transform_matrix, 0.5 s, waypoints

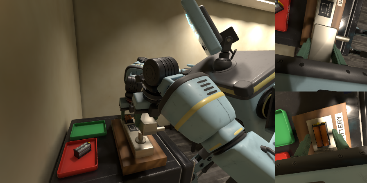R 519 -158 85, 2 -34 -94, -100 -3 -1, 58. L 511 67 180, 2 -38 -92, -100 -3 0, 49. Base. Camera 659 459 413, -27 -92 -28, -96 27 4
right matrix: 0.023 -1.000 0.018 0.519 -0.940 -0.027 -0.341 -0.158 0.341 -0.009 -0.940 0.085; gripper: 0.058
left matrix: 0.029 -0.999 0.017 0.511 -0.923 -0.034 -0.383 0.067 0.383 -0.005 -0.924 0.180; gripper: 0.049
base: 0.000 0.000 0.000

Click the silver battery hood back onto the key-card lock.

right matrix: 0.076 -0.996 0.036 0.517 -0.939 -0.083 -0.333 -0.169 0.335 -0.008 -0.942 0.123; gripper: 0.060
left matrix: 0.029 -0.999 0.017 0.511 -0.923 -0.034 -0.383 0.054 0.384 -0.005 -0.924 0.179; gripper: 0.040
